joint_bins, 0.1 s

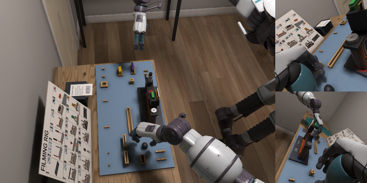R joints 131 74 -104 107 130 -51 -55, 664 -294 186, 7 20 -98, 29 93 21, 28, tips 21 33 153, 34 82 154, 9 83 154. L joints 91 63 -67 117 62 -56 25, 706 218 77, 5 -3 -100, -86 51 -5, 45, tips 21 -25 153, 33 -91 155, 9 -91 154. Torso joints 403. Base. Camera 828 760 1167, -9 -60 -79, -99 13 1

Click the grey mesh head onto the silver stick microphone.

128 128 128 128 128 128 128 61 128 128 128 128 128 128 128 128 128 127 128 128 127 127 129 128 94 128 126 128 128 128 128 128 128 128 128 128 128 128
